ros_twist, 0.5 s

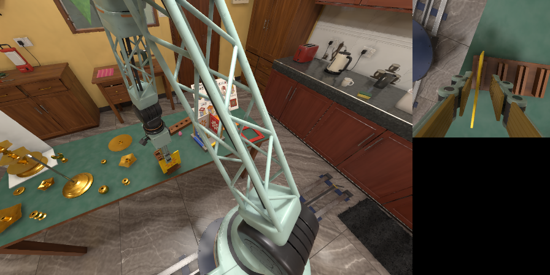R 554 202 909, 0 0 -100, 97 25 0, 34. Camera 51 177 1585, 60 -28 -75, -42 -91 0

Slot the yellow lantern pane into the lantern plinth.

twist: {linear: {x: 0.000, y: -0.001, z: 0.001}, angular: {x: 0.00, y: 0.00, z: 0.00}}
gripper: {position: 0.000}
